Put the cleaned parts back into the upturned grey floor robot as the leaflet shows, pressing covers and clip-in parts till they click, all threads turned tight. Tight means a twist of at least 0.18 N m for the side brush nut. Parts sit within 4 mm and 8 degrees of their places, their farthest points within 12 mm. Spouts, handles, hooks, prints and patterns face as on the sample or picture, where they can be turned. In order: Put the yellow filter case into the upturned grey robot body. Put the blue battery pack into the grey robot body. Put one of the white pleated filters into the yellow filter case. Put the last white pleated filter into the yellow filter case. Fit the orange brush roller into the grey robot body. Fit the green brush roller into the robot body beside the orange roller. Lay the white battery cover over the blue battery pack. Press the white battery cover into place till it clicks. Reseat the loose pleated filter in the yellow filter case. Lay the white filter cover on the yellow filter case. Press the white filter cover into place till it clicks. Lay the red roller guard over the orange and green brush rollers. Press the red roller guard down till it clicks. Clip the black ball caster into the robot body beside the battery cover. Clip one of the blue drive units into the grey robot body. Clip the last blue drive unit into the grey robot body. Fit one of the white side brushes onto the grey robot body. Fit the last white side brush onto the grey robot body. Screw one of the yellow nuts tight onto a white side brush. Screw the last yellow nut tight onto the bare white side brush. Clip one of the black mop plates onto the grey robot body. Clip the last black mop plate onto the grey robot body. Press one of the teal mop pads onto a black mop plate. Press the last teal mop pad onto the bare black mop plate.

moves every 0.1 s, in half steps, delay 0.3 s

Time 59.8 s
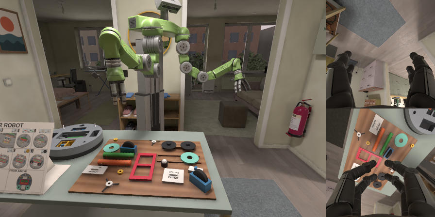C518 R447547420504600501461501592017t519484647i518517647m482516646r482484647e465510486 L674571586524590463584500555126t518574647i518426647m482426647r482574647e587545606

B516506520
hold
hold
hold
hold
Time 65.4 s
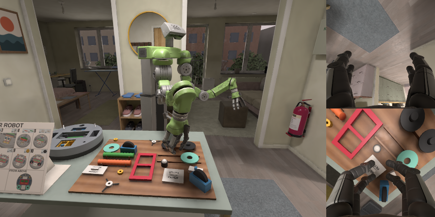C518 R508594399490598515580499560023t519480647i518520647m482520646r482480647e507550463 L685618605528590467577500564126t518574647i518426647m482426647r482574647e596591616

R540506493508558501500
R535508494510556500500
R530510493508554501500
R525512494508554501500
R526514495508550501500
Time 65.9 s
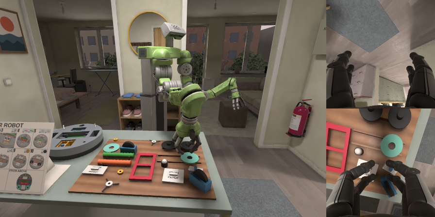C518 R520594398500596527599497510023t519480647i518520647m482520646r482480647e510544455 L685618605528590467577500564126t518574647i518426647m482426647r482574647e596591616

R528520494506542501500
R531542494503526500500
R529558496
R521544494
hold
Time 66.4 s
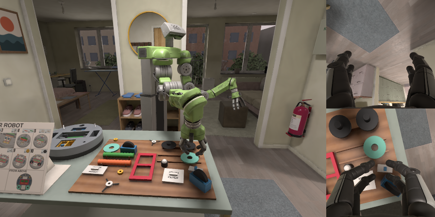C518 R528596398513594531593500464023t519480647i518520647m482520646r482480647e510545453 L684618605528590467577500564126t518574647i518426647m482426647r482574647e596591616

hold
hold
R498526494e501502502
R500548493e500512503
R502554493502498499500
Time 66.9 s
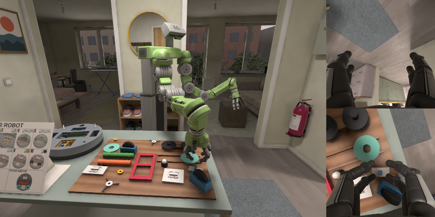C518 R532604398514594531592500460023t519480647i518520647m482520646r482480647e511553453 L685618605528590467577500564126t518574647i518426647m482426647r482574647e596591616

R502544493
R501526494500500500500
hold
R501506494
hold
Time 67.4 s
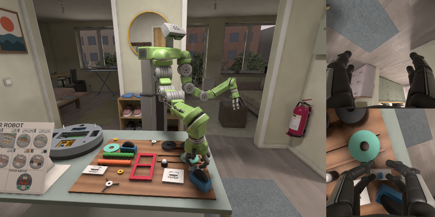C518 R532613397514594532592500461023t519480647i518520647m482520646r482480647e511557452 L685618605528590467577500564126t518574647i518426647m482426647r482574647e597592616

hold
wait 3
R504506495
hold
R502506493 L500502497
hold
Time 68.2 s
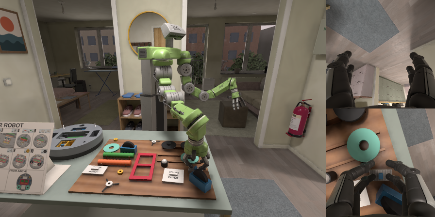C518 R532614398514594531592500460023t519480647i518520647m482520646r482480647e511558452 L685618605528590467577500564126t518574647i518426647m482426647r482574647e597592616

hold
Rt500505500i500495500m500495500r500505500
hold
Rt500505500i500495500r500505500
Rt500505500i500494500m500495500r500505500
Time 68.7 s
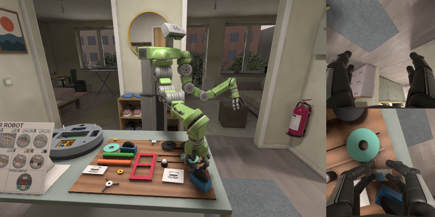C518 R532614397514594531592500460023t519480647i518519647m482520646r482480647e511558452 L684618605528590467577500564126t518574647i518426647m482426647r482574647e597592616

Rt500505500i500495500m500495500r500505500
Rm500495500r500505500
Rt500503499i500495498m500496498r500505498
Rt500505498i500491496m500491496r500510496
R502490493t499500500i500499500m500498499r500503499
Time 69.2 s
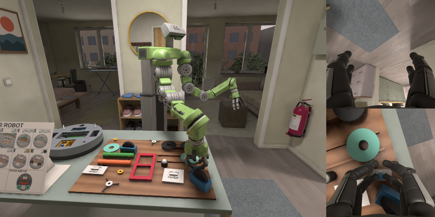C518 R532614397514594531592500460006t519489647i518511647m482513647r482487647e511558452 L684618605528590467577500564126t518574647i518426647m482426647r482574647e597592616

R501458494t500499501i500502501m500497500r500503500
R501430494
R502414496i500502501m500496500r500505500
R502416496r500505499
R501436494m500495499
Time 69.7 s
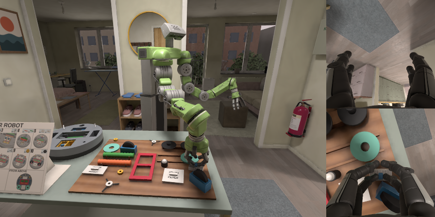C518 R532607397514594531592499460002t518491646i518508646m482512647r482487647e511555452 L685618604528590467577500564126t518574647i518426647m482426647r482574647e597592616

R501468492r500506498
Rm500494498
Rr500506497
Rm500493497r500507497
hold
